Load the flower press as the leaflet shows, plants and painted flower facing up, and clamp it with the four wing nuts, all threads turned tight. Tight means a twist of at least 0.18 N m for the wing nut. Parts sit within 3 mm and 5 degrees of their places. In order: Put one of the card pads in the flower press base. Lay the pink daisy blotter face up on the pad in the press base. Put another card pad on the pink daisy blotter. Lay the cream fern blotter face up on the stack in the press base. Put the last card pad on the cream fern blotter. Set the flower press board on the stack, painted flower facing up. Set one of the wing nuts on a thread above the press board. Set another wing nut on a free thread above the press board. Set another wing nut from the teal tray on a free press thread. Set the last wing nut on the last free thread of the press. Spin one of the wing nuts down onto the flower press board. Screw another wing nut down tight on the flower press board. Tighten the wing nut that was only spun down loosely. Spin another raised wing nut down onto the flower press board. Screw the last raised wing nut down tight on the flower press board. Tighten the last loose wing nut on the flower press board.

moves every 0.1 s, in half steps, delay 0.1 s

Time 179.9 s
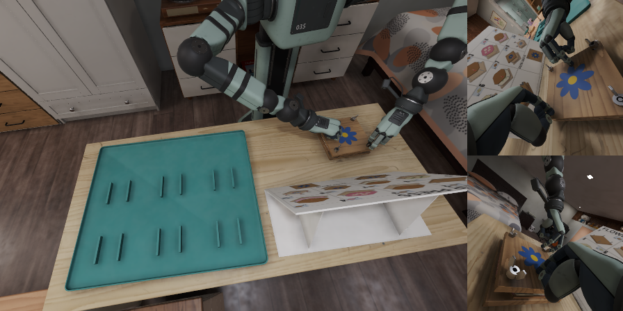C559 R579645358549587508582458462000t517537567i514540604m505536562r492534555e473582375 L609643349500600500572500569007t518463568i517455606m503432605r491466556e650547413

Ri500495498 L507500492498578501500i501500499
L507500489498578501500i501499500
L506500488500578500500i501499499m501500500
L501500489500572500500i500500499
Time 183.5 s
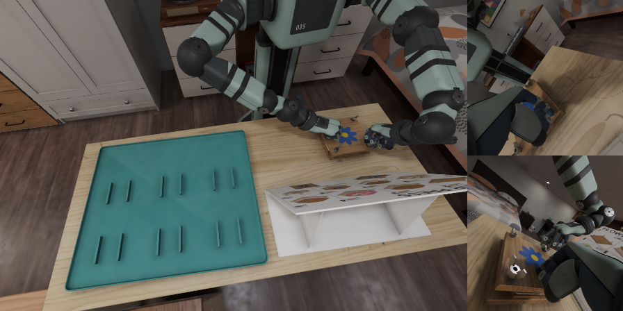C559 R578645358549587509582458462000t517537567i514541605m505536562r492534555e473582375 L607642342499599488517488402007t518463568i516456605m504431607r491466556e615578393

L512500509502430509500m499501499
L509500508502428509500m501501499
L509500508506428508500m501501499
L507500509509430505500
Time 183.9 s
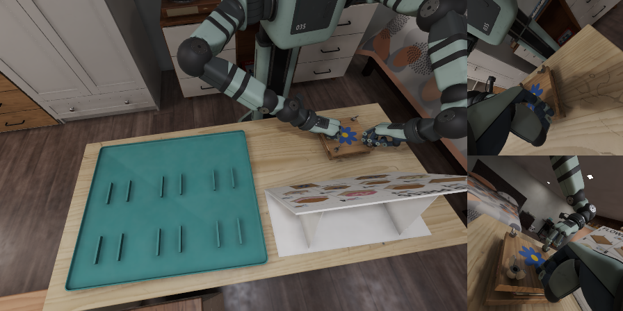C559 R578645358549587509582458462000t517537567i514540605m505536562r492534555e472582375 L609643343499599489566492425006t518463568i516456605m503432606r491466556e626570395

L505500509509430505500
L503494508508438504500
L503486508507454502500
L502480506506466501500
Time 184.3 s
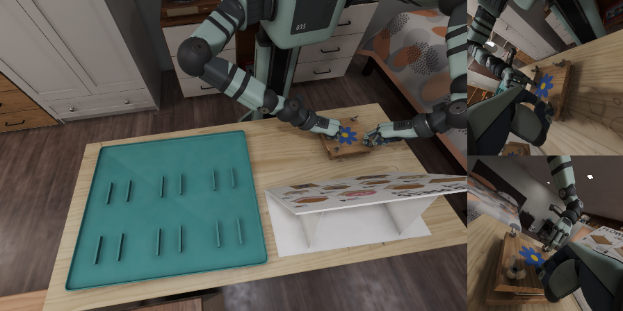C559 R578645358549587509582458462000t517537567i514540605m505536562r492534555e472582375 L610642345500600496594499466006t518463568i516456605m503432605r491466556e636563399

L501478504506470501500
L502484503504480502500
L503492500500498500500
L502498499499506498500
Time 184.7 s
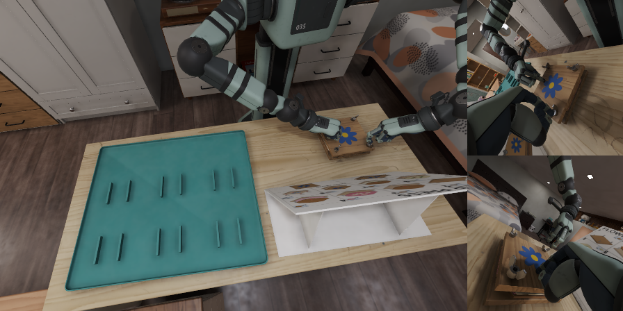C559 R578645358549587508582458462000t517537567i514540605m505536562r492534555e472582375 L610638345500600499599500483006t518463568i516456605m503432605r491466556e641558403

Ri500497499
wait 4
L498498501
hold
hold
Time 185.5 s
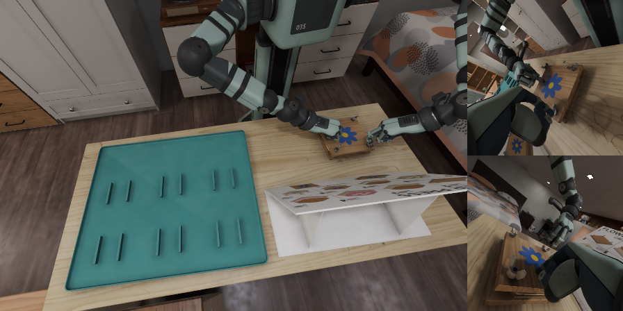C559 R578645358549587509582458462000t517537567i514540605m505536562r492534555e472582375 L610638345500600498598499481006t518463568i516456605m503432605r491466556e640558402

L501500502
hold
L501500502498504501500
L500500500498514501500
Ri500498499 L499502498497524500500
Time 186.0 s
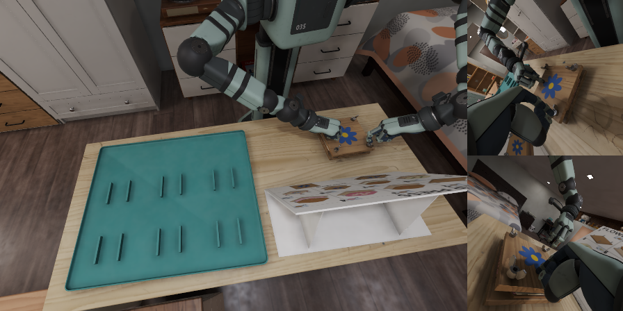C559 R578645358549587509582458462000t517537567i514540605m505536562r492534555e472582375 L610638345500600498598500478006t518463568i516456605m503432605r491466556e640558402

L496502498496532498500
L496502498495534497500
L497502500495534497500
L497504500496534498500
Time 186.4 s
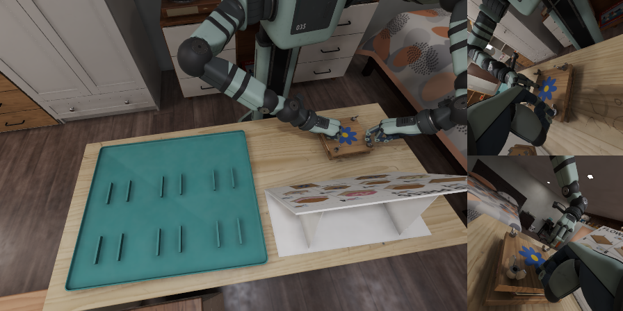C559 R579645358549587509582458462000t517537567i515540604m505536562r492534555e473582375 L609638344501600494590497456006t518463568i516456605m503432605r491466556e636561399

L498502497496534498500
Ri500499499 L498502497496532498500
L497502500496532498500
L497502500496534498500
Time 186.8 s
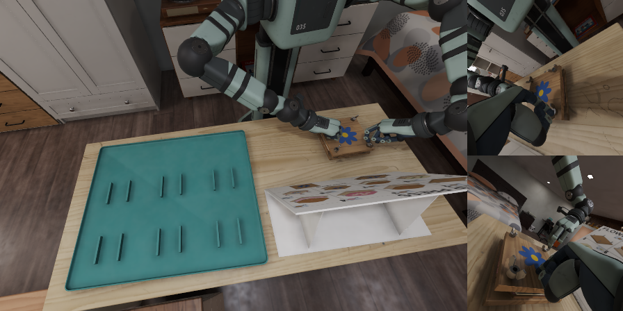C559 R579645358549587509582458462000t517537567i515540604m505536562r492534555e473582375 L609639343500600491575494434006t518463568i516456605m503432605r491466556e631565397

Ri500500499 L499502498496534498500
L499504498496532498500
Ri500501500 L497514500497520500500
L498520501499512498500
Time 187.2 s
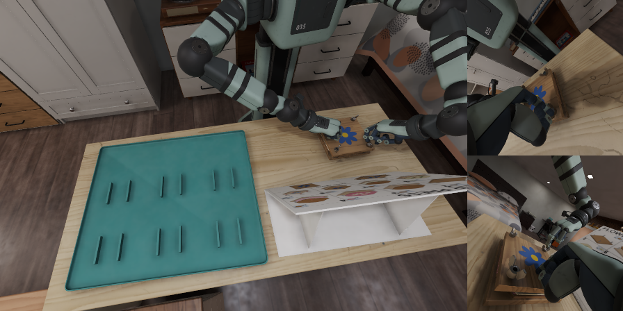C559 R579645358549587509582458462000t517537567i515540604m505536562r492534555e473582375 L608640343499599488557491418006t518463568i516456605m503432605r491466556e626569395

Ri499501500 L497514500499532496500
Ri499502500 L495504497498554494500e459536489
L492500499499564493500
Ri499503500 L492498499498566491500
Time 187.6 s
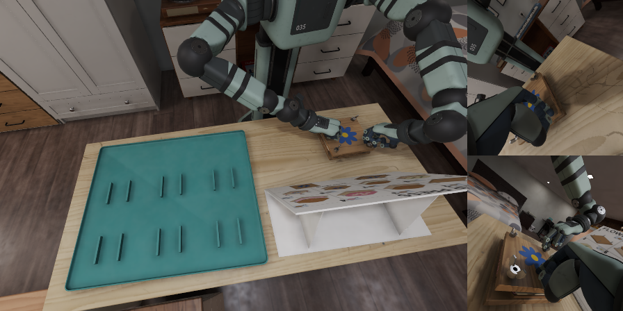C559 R578645358549587509582458462000t517537567i514540604m505536562r492534555e472583375 L607642342498599488530489405006t518463568i516456605m503432605r491466556e620575393

Ri499503500 L492500499498566491500
Ri499504500 L491500502499566493500
L490500503499566493500m501500500
Ri499504501 L491500505498562491500
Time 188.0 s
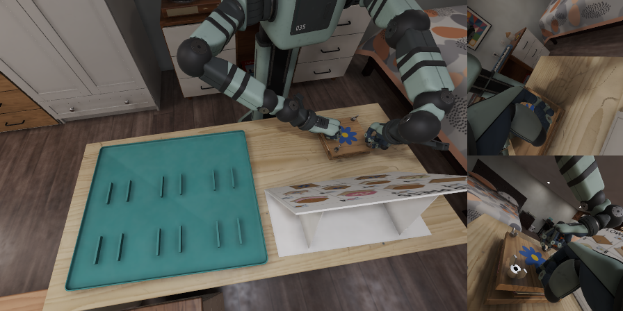C559 R578645358549587509582458462000t517537567i514541605m505536562r492534555e472583375 L605642342498599488479488403006t518463568i516456605m503433605r491466556e611580393

L495500504499536496500m502499500
Ri499505501 L500500503500510500500
L501500504500502500500
hold
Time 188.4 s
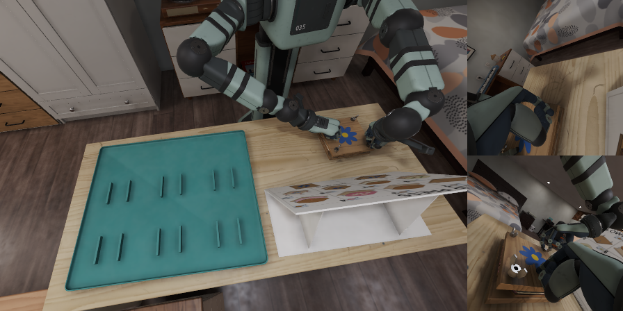C559 R578645358549587509582458462000t517537567i514541605m505536562r492534555e472583375 L604642342498599488457488411006t518463568i516456605m504432605r491466556e607580393

Lm499500500
Ri498505501 L501500502500502500500
Ri498506501 L498500504499522498500m498500500
L495500507499540496500
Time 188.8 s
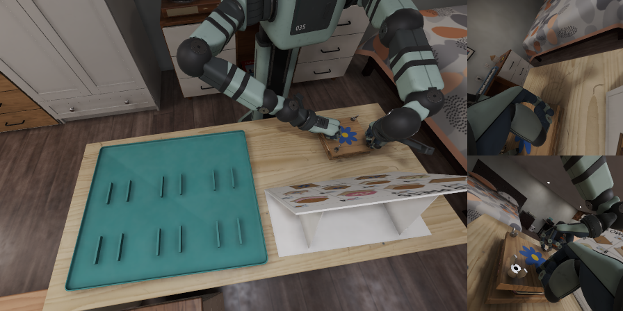C559 R578645358549587509582458462000t517537567i514541605m505536562r492534555e472583375 L604642342499599488454489412006t518463568i516456605m503432605r491466556e607579393

L497500505499530496500
Lm501499500
Ri498507501 L498500504501502502500m504498500
Lm505498500
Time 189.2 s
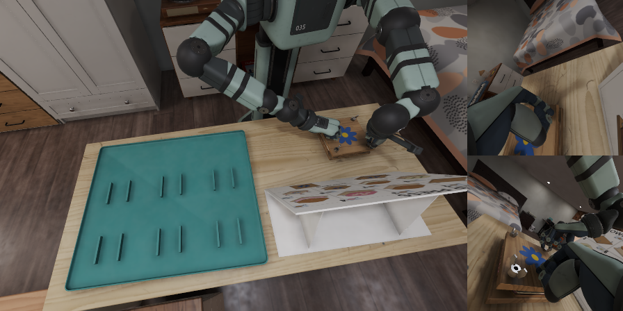C559 R578645358549587509582458462000t517537567i514542605m505536562r492534555e472583375 L603642342499599487439490421006t518463568i517455605m501433605r491466556e604578393

Lm505498500
L501500504500496500500m505498500
Ri498507501 L504500502501472504500
Ri498507501 L508500501501446507500m505498500
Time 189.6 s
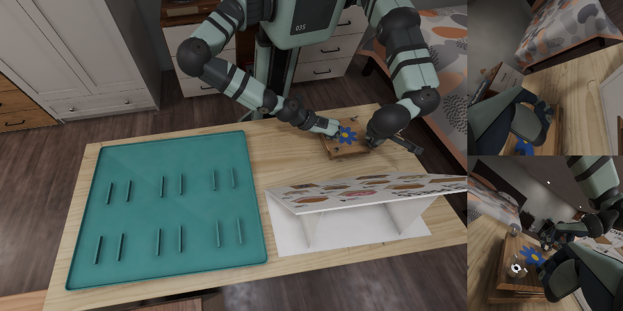C559 R578645358549587509582458462000t517537567i514542605m505536562r492534555e472583375 L603642342499599487443489419007t518463568i517455605m503432605r491466556e604578393

Ri498507501 L511500501502434509500m505499500
L511500501502432509500m502500500
L511500501502432509500m498501500
L512498503501432507500m496501500
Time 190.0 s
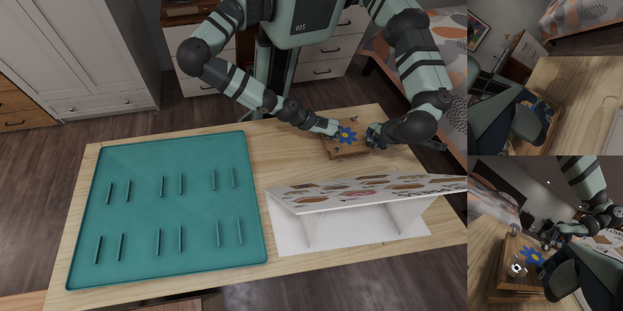C559 R578645358549587509582458462000t517537567i514542605m505536562r492534555e472583375 L605642342499599488483488402007t518463568i516456605m508431605r491466556e610579393

L511492504499446506500
L508482504499462506500m498501500
L505478503499468506500
L505480503501468504500
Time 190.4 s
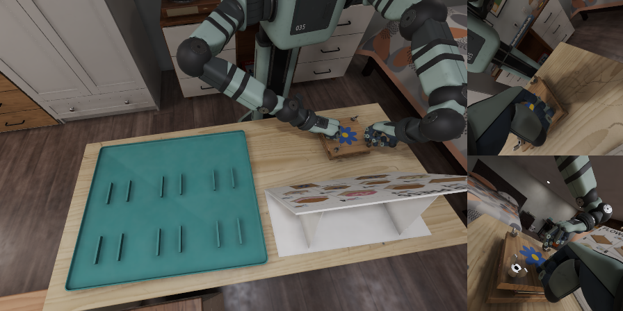C559 R578645358549587509582458462000t517537567i514543605m505536562r492534555e472583375 L607640342499599488527489404006t518463568i516456605m504432605r491466556e617575393

L504488505501466504500
L504496505500462503500
L501500507502448503500
L498500507502432503500
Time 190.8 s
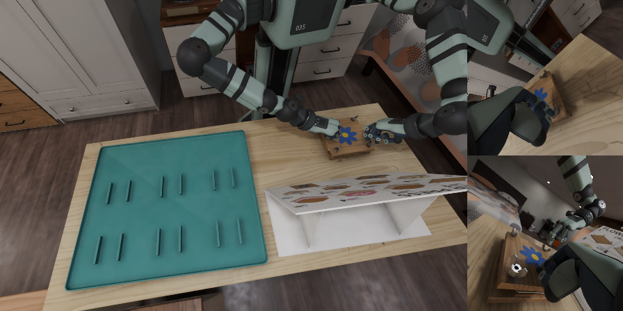C559 R578645358549587509582458462000t517537567i514543605m505536562r492534555e472583375 L607637343500599488554490416006t518463568i516456605m503432605r491466556e623569395

L498500507501424504500
L499500508501420507500
L499500508501420507500
L498500507501418504500
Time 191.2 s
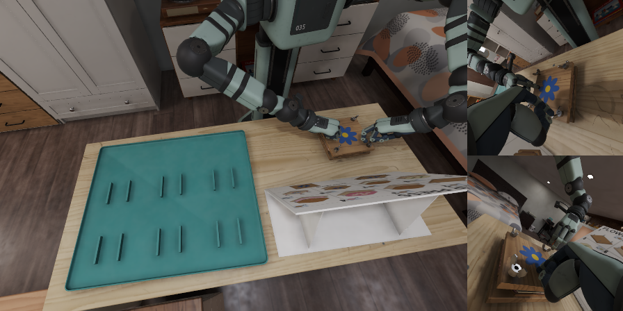C559 R578645358549587509582458462000t517537567i514543605m505536562r492534555e472583375 L606638344503599490592494461006t518463568i516456605m503432605r491466556e633558399

L497500505501418504500
L498500507501420504500
L498500507501420504500
L499500506499418506500
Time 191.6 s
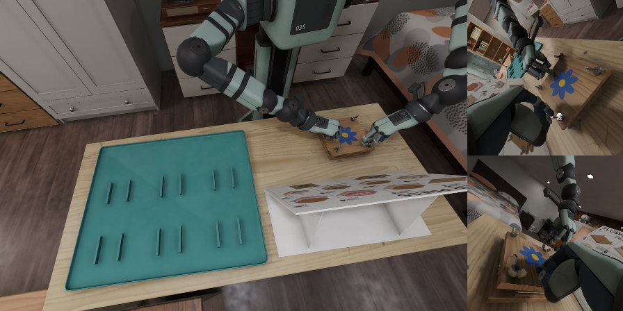C559 R578645358549587509582458462000t517537567i514543605m505536562r492534555e472583375 L606638346505600494597497523006t518463568i516456605m503432605r491466556e641549407

Ri499506501 L499500506499418506500
L499500506501418504500
L497500505501418504500
L498500507501418504500e484482500
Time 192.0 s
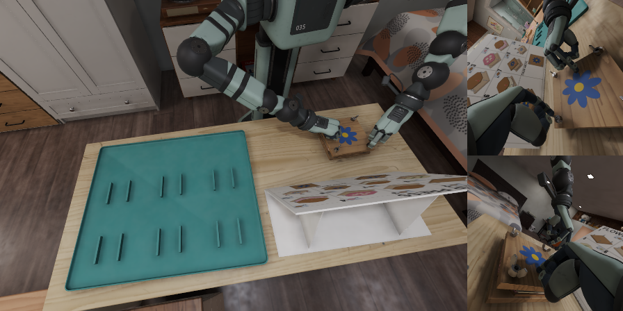C559 R578645358549587509582458462000t517537567i514543605m505536562r492534555e472583375 L605638347504600497565499576006t518463568i516456605m503432605r491466556e645543413

L499500506501418504500
Ri499505501 L499502506500420503500
L497502505500422503500
L497500505501426504500
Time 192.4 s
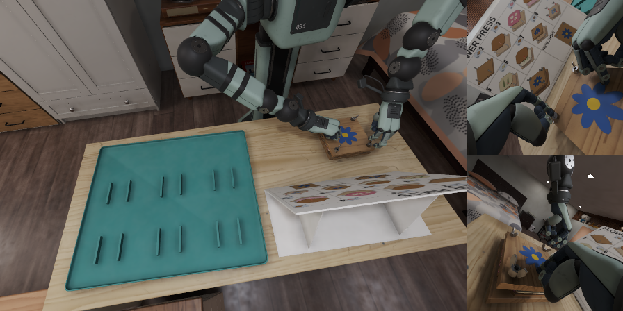C559 R578645358549587509582458462000t517537567i514543605m505536562r492534555e472582375 L604638349502600499509500600006t518463568i516456605m503432605r491466556e638539411

L498498504500438503500
L501500504500456503500
L502500503500476500500
hold
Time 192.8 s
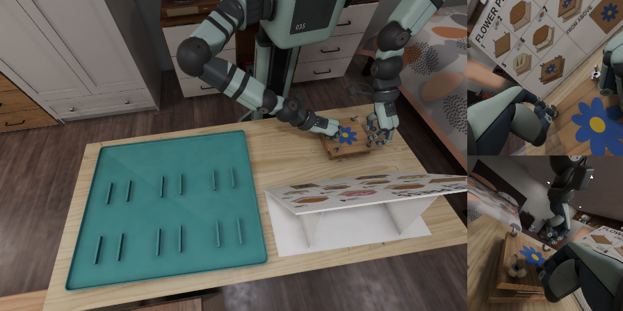C559 R578645358549587509582458462000t517537567i514543605m505536562r492534555e473582375 L604638349500600500468500595006t518463568i516456605m503432605r491466556e626538408

hold
hold
hold
L503504500501514502500
L506508501501528502500
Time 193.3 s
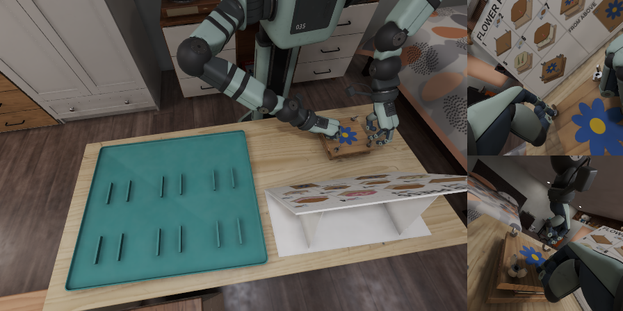C559 R578645358549587509582458462000t517537567i514543605m505536562r492534555e472582375 L604638349500600500468500595006t518463568i516456605m503432605r491466556e624538407

L507510502498534501500
L507510502498534501500
L506516501500522500500
L504522502500516500500
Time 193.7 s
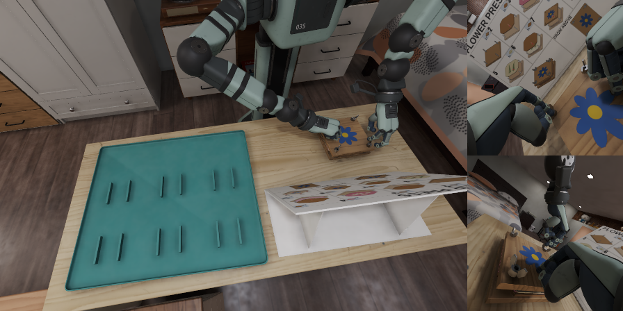C559 R578645358549587509582458462000t517537567i514543605m505536562r492534555e472582375 L605640350500600500492500600006t518463568i516456605m503432605r491466556e632539409

L506516501501538502500
L511506501501564502500
L514500499498576501500e566522522
L513500497498578501500e554526516
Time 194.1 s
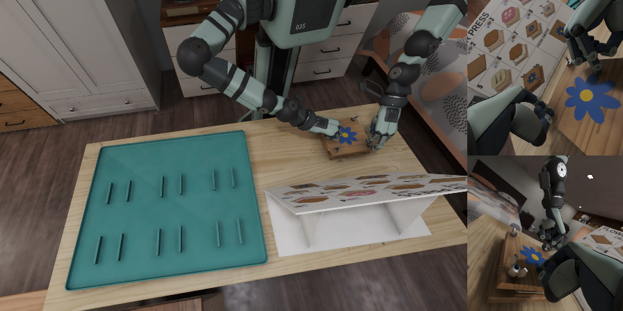C559 R578645358549587509582458462000t517537567i514543605m505536562r492534555e472582375 L606643350500600501527500596006t518463568i516456605m503432605r491466556e640542410

L513500494498578501500
L513498494500580500500
L514500492500580500500m502500500
Ri499503500 L509500493500574500500m505500500
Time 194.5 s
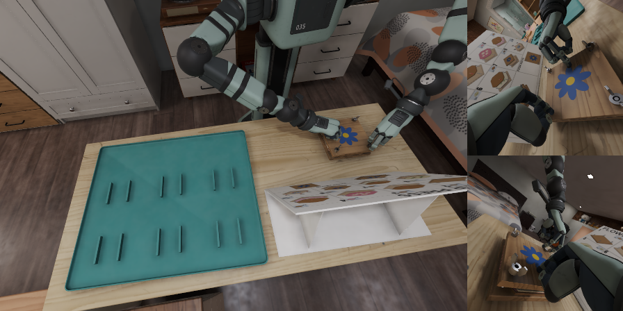C559 R578645358549587509582458462000t517537567i514544606m505536562r492534555e472583375 L608643348500600500576500565008t518463568i517452606m499432605r491466556e648547412

L505500496500548500500m505500499
Ri499503500 Lm505500499
Ri499503500 Lm505501499
Ri499503500 L498502504499504498500m505500499
